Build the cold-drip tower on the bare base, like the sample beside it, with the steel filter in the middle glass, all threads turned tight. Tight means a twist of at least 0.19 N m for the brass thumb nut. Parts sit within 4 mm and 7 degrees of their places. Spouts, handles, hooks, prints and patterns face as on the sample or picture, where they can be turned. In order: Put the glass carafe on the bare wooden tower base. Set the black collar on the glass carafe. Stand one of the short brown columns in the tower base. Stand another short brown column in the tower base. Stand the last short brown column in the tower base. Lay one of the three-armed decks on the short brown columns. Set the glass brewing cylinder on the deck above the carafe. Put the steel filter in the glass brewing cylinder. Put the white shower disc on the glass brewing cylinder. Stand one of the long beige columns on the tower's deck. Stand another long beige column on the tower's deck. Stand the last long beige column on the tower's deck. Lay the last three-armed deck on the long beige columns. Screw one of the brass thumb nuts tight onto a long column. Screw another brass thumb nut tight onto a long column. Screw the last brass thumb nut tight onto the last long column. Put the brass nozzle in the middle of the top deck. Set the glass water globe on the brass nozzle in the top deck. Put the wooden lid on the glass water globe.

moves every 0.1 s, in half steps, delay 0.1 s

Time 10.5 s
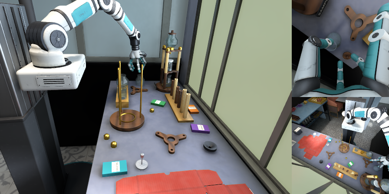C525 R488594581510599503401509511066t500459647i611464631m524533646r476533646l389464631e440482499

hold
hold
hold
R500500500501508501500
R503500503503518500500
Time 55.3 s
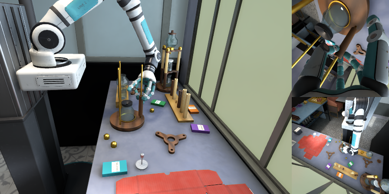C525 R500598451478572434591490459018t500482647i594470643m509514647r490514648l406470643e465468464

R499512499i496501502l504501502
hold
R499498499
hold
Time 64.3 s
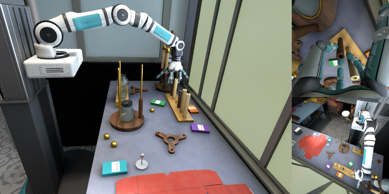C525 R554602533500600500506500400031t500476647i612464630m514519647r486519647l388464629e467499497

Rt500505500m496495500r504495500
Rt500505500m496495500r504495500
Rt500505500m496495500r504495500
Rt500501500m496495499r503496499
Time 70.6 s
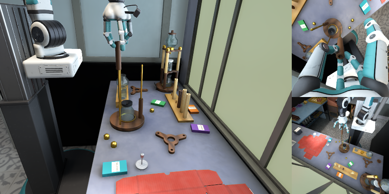C525 R473527432500600499400500497018t500482646i590471644m510513647r490513647l411471645e382434466

R500512500
R500528500
R501544499504500499500
R500554497508500500500
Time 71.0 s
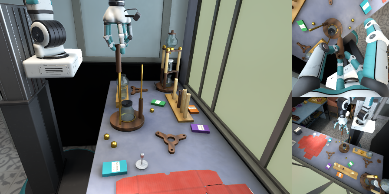C525 R474531433500600500400500497018t500482646i590471644m510513647r490513647l411471645e383434466

R500562494518502502500
R503566494528500504500
R502564493534500505500
R502560493537500505500t500505498r502494497
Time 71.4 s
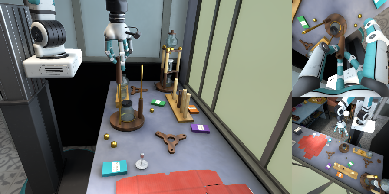C525 R474546432497598519400497497018t500482646i590471644m510513647r490513647l411471645e396435460

R500556494537500505500t500504498i503499499m497497497r501495497l497499498
R500556494538500506500i504498498r502495497l495498498
R500558494538500506500i505498498m498496498l495498497
R502560496535500506500l496498498
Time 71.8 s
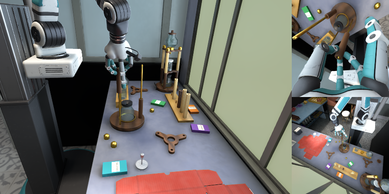C525 R474558432493589545400494495018t500482646i593470643m510514646r489513647l406470643e412439448

R502560496535500506500
R500560497534500505500i502500499r504495497l498499499
R500558497528500504500
R499556499520500504500
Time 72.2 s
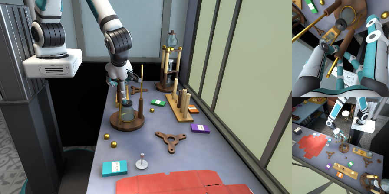C525 R474571431489575565401491493019t500482646i596469642m510514646r489514648l404468642e426449434

R497560500513502502500
R499568501
R499576501500500500500m497498498r505494496
R499578501
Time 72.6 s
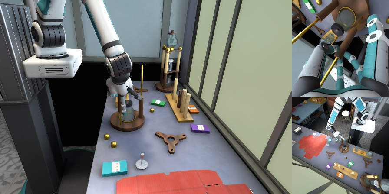C525 R474585431489571569401490493019t500482646i596469642m510513646r489514648l404468642e435458426

R499570501
R499558501t500505498i499500500m496497499r505493496l501501500
R499542501i498500501l502501501
R499528501i497500501
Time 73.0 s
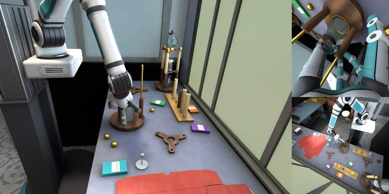C525 R474598431488571569401490493019t500482647i596469642m510514646r489514648l405469642e441466421

R499514501
hold
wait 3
R497498503
hold
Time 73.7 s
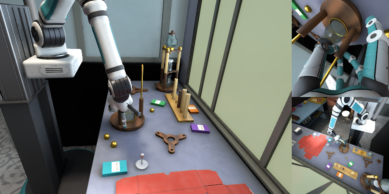C525 R474600431489572569401491493019t500482647i593469643m510514647r489514648l406469643e442467420

R497498503m497497498r506494496l501500501
hold
hold
R497496500t500504498m498498499r504495497
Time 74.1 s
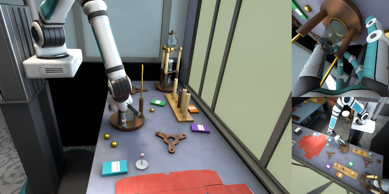C525 R474600432489572569401491493019t500481647i593469643m510514647r490514648l406469643e442467421

Rt500501499m499499499r501498499
R499496501t500499500m500501500r499500500l499500499
R499496501r499501500
R499494501t500499500m500501500
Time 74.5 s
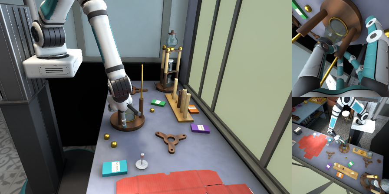C525 R474600432489572569401490493021t500480647i593469643m510514647r489514648l407469643e441467421

R499492501t500499500m501501500r499501500
R499484501t500497500m502503500r498502500
R497472500t500496500i506498496m503504500r497505499l494498497
R497464500i511497493r498504499l489496493
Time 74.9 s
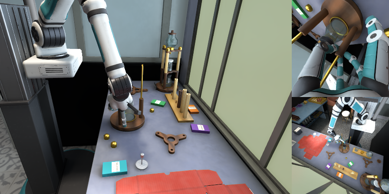C525 R474597432488572569401490493025t500478647i593469643m511516647r488516648l406469643e440465422

R496464501t500499500i512496492l487496491
R497476503i513496491l489497492
Ri510497493l491497493
Ri507498495l494498495
